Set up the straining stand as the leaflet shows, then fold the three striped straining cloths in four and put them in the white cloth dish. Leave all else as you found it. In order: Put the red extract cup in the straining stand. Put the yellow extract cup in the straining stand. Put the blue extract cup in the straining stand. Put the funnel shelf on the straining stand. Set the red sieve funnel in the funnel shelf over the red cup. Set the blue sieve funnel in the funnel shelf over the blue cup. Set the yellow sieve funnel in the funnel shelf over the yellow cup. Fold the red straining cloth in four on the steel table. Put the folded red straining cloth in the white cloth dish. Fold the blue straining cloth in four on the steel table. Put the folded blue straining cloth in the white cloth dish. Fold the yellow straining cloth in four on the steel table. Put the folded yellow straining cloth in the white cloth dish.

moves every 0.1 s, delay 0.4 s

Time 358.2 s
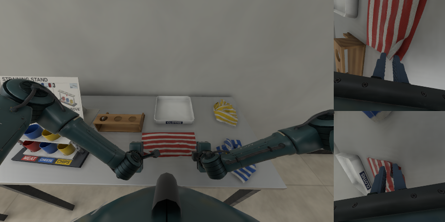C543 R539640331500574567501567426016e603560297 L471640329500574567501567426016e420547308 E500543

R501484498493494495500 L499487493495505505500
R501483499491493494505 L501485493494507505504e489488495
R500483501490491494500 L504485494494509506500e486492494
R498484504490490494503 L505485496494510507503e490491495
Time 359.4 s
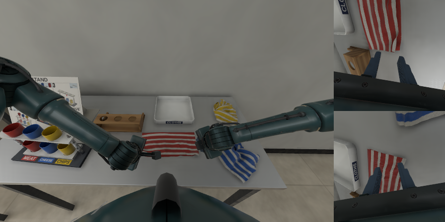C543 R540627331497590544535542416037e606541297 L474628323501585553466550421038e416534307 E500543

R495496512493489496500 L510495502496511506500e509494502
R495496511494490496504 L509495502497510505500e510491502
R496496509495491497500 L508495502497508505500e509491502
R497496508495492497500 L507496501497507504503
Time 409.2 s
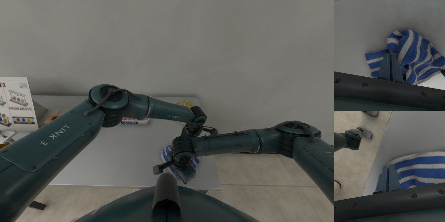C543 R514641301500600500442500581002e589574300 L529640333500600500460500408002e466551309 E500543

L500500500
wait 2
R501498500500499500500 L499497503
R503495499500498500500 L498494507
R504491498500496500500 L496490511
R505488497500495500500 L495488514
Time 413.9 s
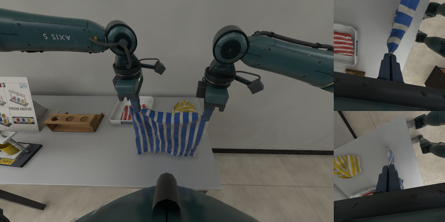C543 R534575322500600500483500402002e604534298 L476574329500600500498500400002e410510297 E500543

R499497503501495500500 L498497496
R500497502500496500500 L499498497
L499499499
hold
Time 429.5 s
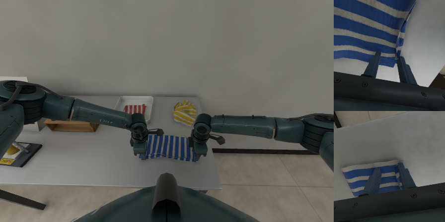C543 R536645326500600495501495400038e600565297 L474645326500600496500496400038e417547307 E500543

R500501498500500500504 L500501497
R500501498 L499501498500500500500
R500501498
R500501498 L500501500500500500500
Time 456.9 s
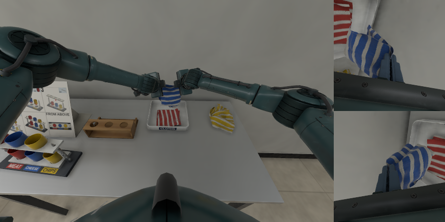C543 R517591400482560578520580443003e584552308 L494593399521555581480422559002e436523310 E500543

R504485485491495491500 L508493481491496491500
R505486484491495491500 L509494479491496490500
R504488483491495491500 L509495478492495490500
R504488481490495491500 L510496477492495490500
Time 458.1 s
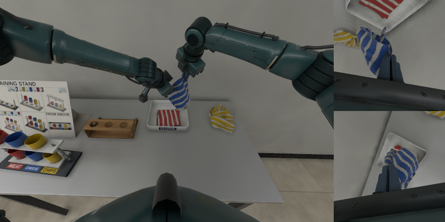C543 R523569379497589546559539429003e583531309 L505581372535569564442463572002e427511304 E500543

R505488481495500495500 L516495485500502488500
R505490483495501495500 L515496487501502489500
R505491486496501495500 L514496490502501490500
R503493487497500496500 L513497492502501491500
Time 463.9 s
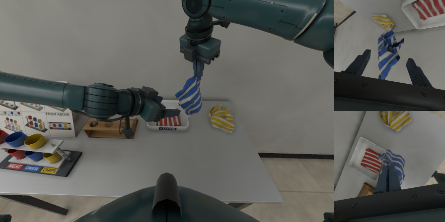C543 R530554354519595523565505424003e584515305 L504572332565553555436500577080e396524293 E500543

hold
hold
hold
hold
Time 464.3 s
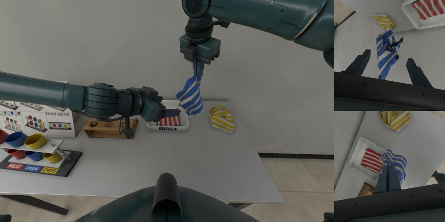C543 R530554354519595523565505424003e584515305 L504572332565553555436500577080e396524293 E500543

hold
hold
hold
hold
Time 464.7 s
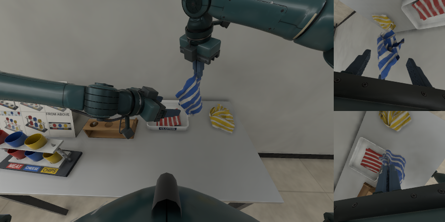C543 R530554354519595523565505424003e584515305 L504572332565553555436500577080e396524293 E500543

hold
hold
hold
hold
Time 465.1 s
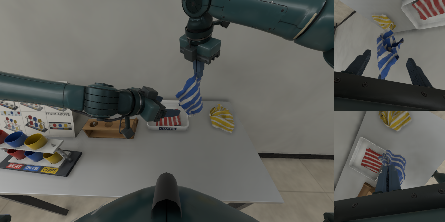C543 R530554354519595523565505424003e584515305 L504572332565553555436500577080e396524293 E500543

hold
hold
hold
hold
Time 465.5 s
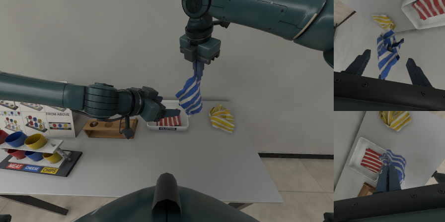C543 R530554354519595523565505424003e584515305 L504572332565553555436500577080e396524293 E500543

hold
hold
hold
hold
hold
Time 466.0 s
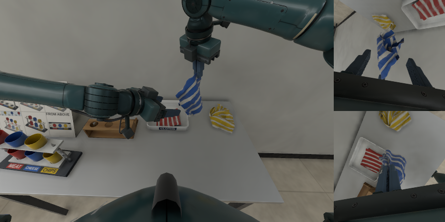C543 R530554354519595523565505424003e584515305 L504572332565553555436500577080e396524293 E500543

R500500500500502500500
R500500500500503501500
R500500499500504502500
R500500500500506502500
R500500500500508503500
R500500500500510504500
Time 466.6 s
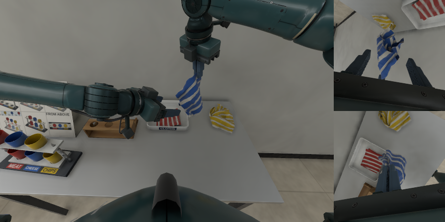C543 R530554354520595523563506423003e584515305 L504572332565553555436500577080e396524293 E500543

R500500500500511504500
R500500500500512505500
R500500500500514506500
R500500500500516506500
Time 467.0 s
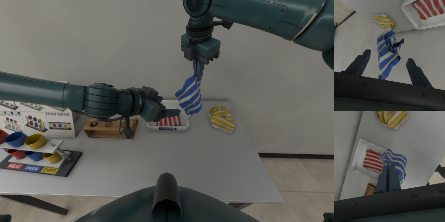C543 R530554354518596521555508417003e584516305 L504572332565553555436500577080e396524293 E500543

R500500500500517506500
R500500500500517506500
R500500500500517506500e504499498
R500500500500518506500
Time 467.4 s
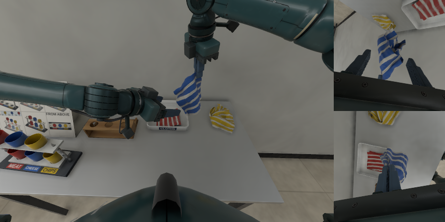C543 R530554354514597518536512407003e585516305 L504572332565553555436500577080e396524293 E500543

R500500500500518506500
R500500500500518505500
R500500500499518505500
R500500500499518505500
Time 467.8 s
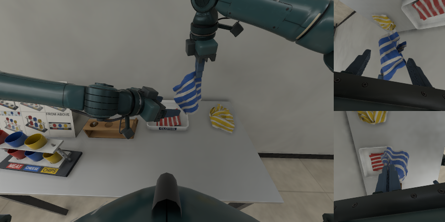C543 R530554354509598515509514401003e586517305 L504572332565553555436500577080e396524293 E500543

R500500500499518505500
R500500500499518505500
R500500500500517505500e504498498
R500500500500517504500
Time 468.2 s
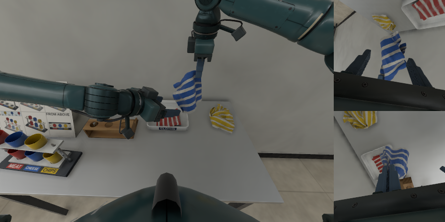C543 R530555354505599512480513403003e587518305 L504572332565553555436500577080e396524293 E500543

R500499499499518504500
R500500500499518503500
R500500500499519503500
R500500500499519503500
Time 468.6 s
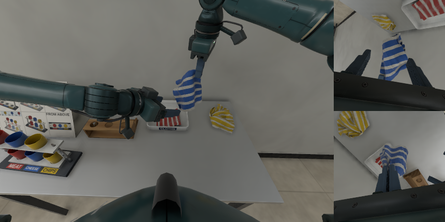C543 R530555354501599511454510412003e588518304 L504572332565553555436500577080e396524293 E500543

R500500500499518503500
R500500500499518503500
R500500500499518503500
R500500500499518502500e501496498
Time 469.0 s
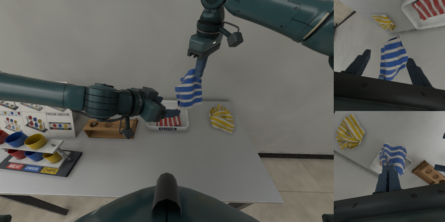C543 R530555354499600509430506429003e588518304 L504572332565553555436500577080e396524293 E500543

R500500500499519502500
R500500500499519503500
R500500500498518503500
R500500500498518503500
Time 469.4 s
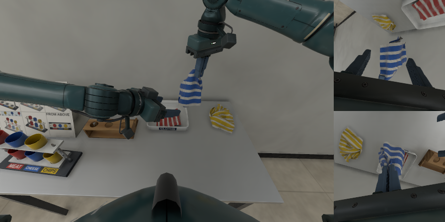C543 R530555354497600508413501451003e589519304 L504572332565553555436500577080e396524293 E500543

R500500500498518503500
R500500500498518503500
R500500500497519503500
R500500500497519503500
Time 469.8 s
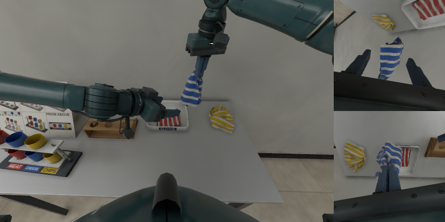C543 R530555354495600507403497477003e589518303 L504572332565553555436500577080e396524293 E500543

R500500500498518502500e501496498
R500500500498518502500
R500499500497518502500 L500500500
R500500500496518502500
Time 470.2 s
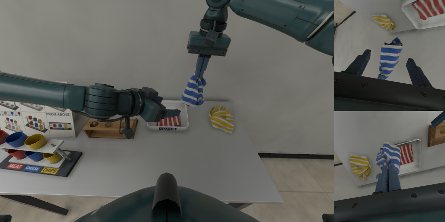C543 R530555354492600505401492506003e590518303 L504572332565553555436500577080e396524293 E500543

R500500500496518502500
R500500500496518502500
R500500500497518502500
R500500500497518502500
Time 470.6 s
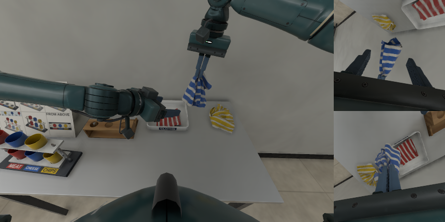C543 R530554354490599504406490534003e590517303 L504572332565553555436500577080e396524293 E500543

R500500500496518502500
R500500500496518502500e500497499
R500500500496517501500
R500499500496516501500
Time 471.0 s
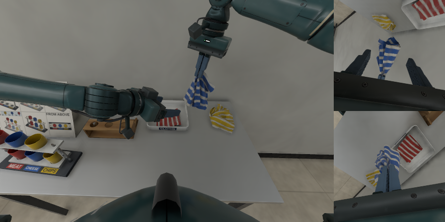C543 R530555354488599501420489559003e590518303 L504572332565553555436500577080e396524293 E500543

R500500500496515501500
R500501500496515501500
R500501500497514501500
R500500500497512501500
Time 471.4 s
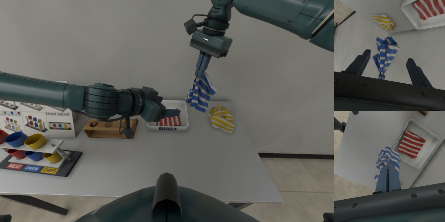C543 R530554354485599499439492579003e590517303 L504572332565553555436500577080e396524293 E500543

R500500500497511501500
R500500500497510500500
R500500500498509500500
R500499500498507501500
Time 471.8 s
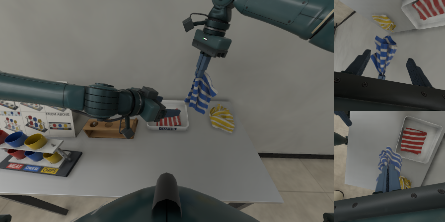C543 R530554354483599497458496591003e590517303 L504572332565553555436500577080e396524293 E500543

R500500500499506501500
R500500500499505500500
R500500500499504500500e499497500
R500500500499503500500e500496499
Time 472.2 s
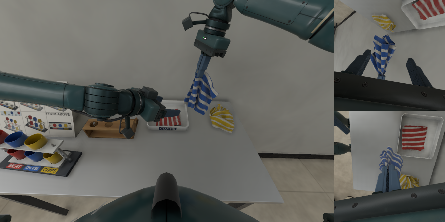C543 R530554354482598495472499596003e590517303 L504572332565553555436500577080e396524293 E500543

hold
hold
hold
hold
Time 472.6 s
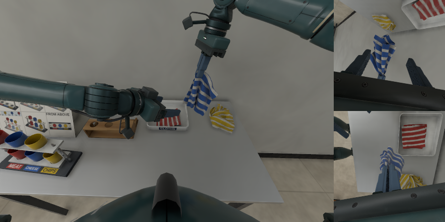C543 R530555354481598495478501598003e590517303 L504572332565553555436500577080e396524293 E500543

L502501502
L505502504501500499500
L508503507501499498500
L509504509501499498503
L512505511502499498500
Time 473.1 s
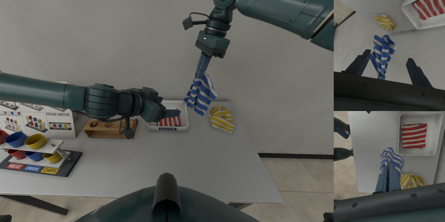C543 R530555354481598495479501598003e590517303 L504572332565553555436500577080e396524293 E500543

L515506513503499497500
L517507515503499496500
L517507516503499496500
L517508516502499497500
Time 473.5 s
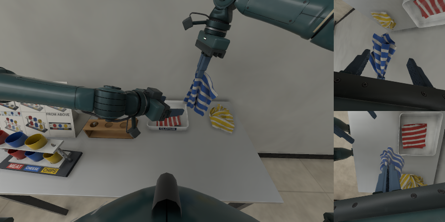C543 R530555354481598495479501598003e590517303 L508574336565551556435500576083e399527296 E500543

L517508515502499498500
L516508514
L515508513501500499500
L513507511501500499500
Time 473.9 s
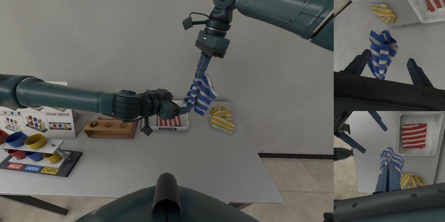C543 R530555354481598495479501598003e590516303 L515577343567545559434500575083e405535301 E500543

L511506510501500499500
L509505508
L508504506
L506503505
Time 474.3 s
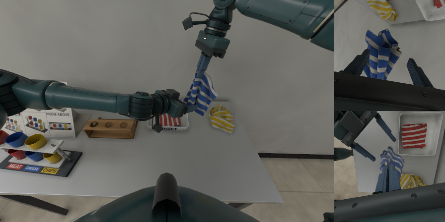C543 R530555354481598495479501598003e590516303 L522581349568542560433500575083e412540305 E500543

L504502504501500499500
hold
hold
L500500500
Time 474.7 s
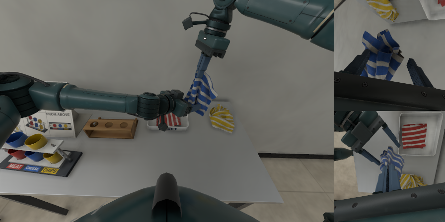C543 R530555354481598495479501598003e590517303 L526583352568541561433500575083e417543307 E500543

hold
hold
hold
hold
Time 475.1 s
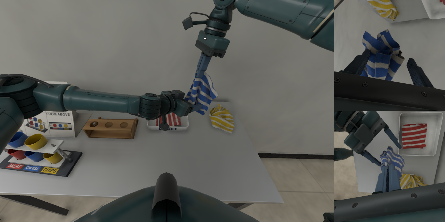C543 R530555354481598495479501598003e590517303 L527583353568540561433500575083e418544308 E500543

hold
L501500499
hold
L500500500
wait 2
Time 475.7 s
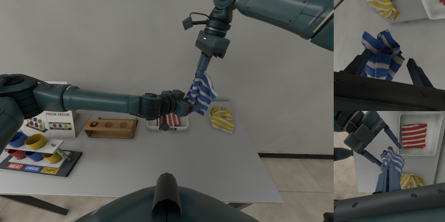C543 R530555354481598495479501598003e590517303 L527583353568540561433500574083e418544308 E500543

L500500500500500500494
L499499499
L499499499500500500493
L499499500500500500493
L500500500
hold
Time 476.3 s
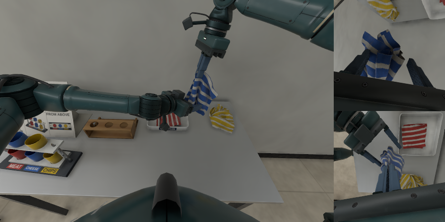C543 R530555354481598495479501598003e590517303 L527583353568540561433500575078e418544308 E500543

L500500499500500500494
hold
L499500500
L499500500500500500492
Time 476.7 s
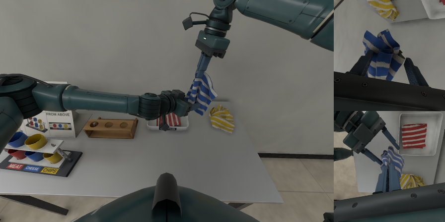C543 R530555354481598495479501598003e590517303 L527583353568540561433500574070e417544308 E500543

hold
L500500500500500500493
hold
hold
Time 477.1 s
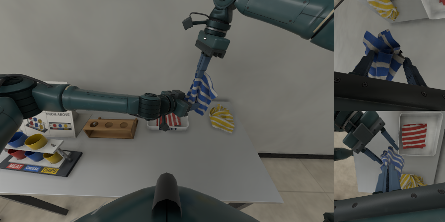C543 R530555354481598495479501598003e590517303 L527583353568540561433500574064e417544307 E500543

hold
L500500500500500500493
hold
hold
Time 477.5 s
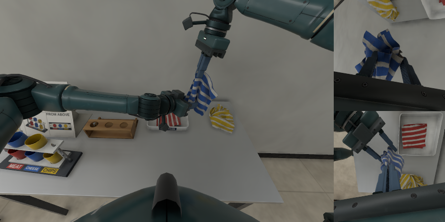C543 R530555354481598495479501598003e590517303 L527583353568540561433500574049e417544307 E500543

hold
L500500500500500500493
hold
hold
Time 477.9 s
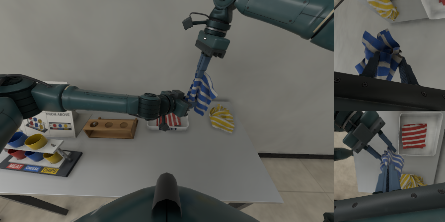C543 R530555354481598495479501598003e590517303 L527583353568540561433500574042e417544307 E500543

hold
L500500500500500500493
hold
hold
hold
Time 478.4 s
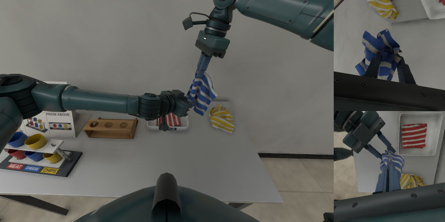C543 R530555354481598495479501598003e590517303 L527583353568540561433500574035e417544307 E500543

hold
hold
L500500500500500500493
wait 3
L500500500500500500494
hold
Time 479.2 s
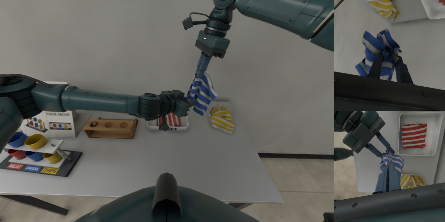C543 R530555354481598495479501598003e590517303 L527583353568540561433500574022e417544307 E500543

hold
hold
L500500500500500500495
hold
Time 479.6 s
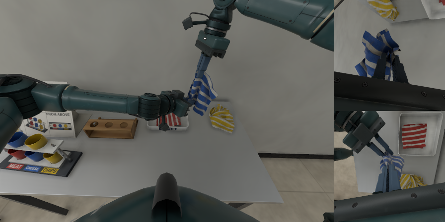C543 R530555354481598495479501598003e590517303 L527583353568540561433500574015e417544307 E500543

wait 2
L500500500500500500497
hold
L500500500500500500503
hold
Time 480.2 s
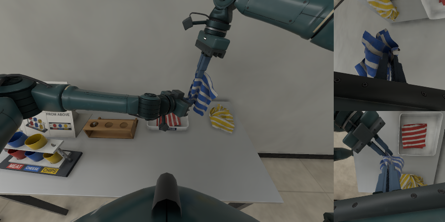C543 R530555354481598495479501598003e590517303 L527583353568540561433500574009e417544307 E500543

L500500500500500500497
hold
hold
hold
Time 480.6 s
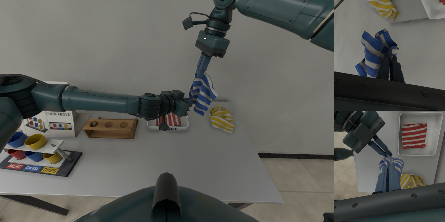C543 R530555354481598495479501598003e590517303 L527583353568540561433500574005e417544307 E500543

hold
hold
hold
hold
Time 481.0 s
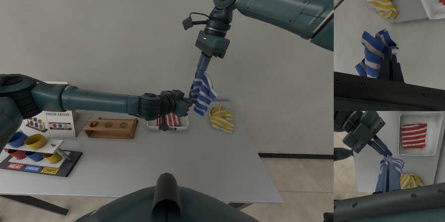C543 R530555354481598495479501598003e590517303 L527583353568540561433500574003e417544307 E500543

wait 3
R500500500499500500500 L500501499499500501500
R500501501498499500500 L499501498498501502500
R500501502497498500500 L497500498498501503500
R500502502496498500500 L496500498498501503500
R500503502496497500500 L496501497497502504500
R500503503495496501500 L495501496496502506500
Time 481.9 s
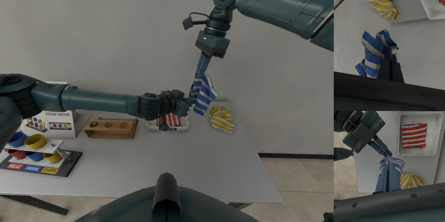C543 R530555354481598494479502598003e590517303 L527583352568541561433500574003e417544308 E500543

R501504503496496503500 L493501496495502507500
R501506503498496505500 L492502496495501508500e506469498
R501507503499496506500 L491502495494501509500
R502507504499496507500 L490501495493501511500
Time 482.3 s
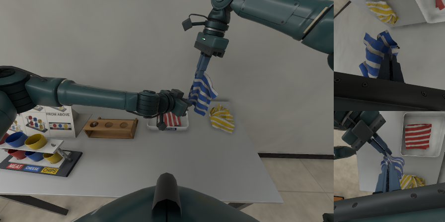C543 R530556355481597488475507597003e587518304 L525583351567547558435499576003e417538307 E500543

R501509504500495507500 L489502496493500512500
R501511504500495507500 L488502496493500512500
R501512503500495508500 L488502496494501512500
R501511503501495508500 L488502496494501512500
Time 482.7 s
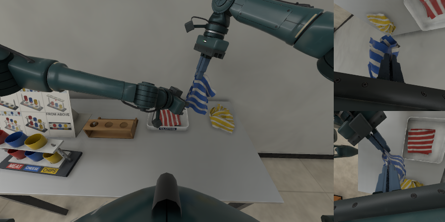C543 R530558356476595482468509594003e586521306 L522584349562559552437498577003e419525306 E500543

R500512503501495508500 L488502497494500512500
R500514504502495508500 L488502497494500513500
R500514504503495507500 L489503498495500513500
R500514504503496507500 L490503499496501512500
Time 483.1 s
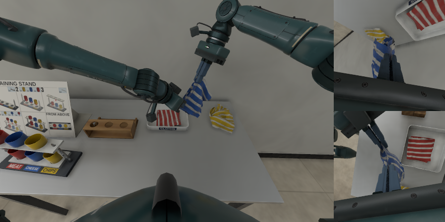C543 R531563358466592480460506592003e588526306 L516584348550574545438494578003e425509303 E500543

R500513504504497507500 L490502499496501511500
R500513504504497506500 L491502499497500511500
R500513504504498506500e507507497 L492503500498500511500
R501512504505498505500 L493503501499500510500
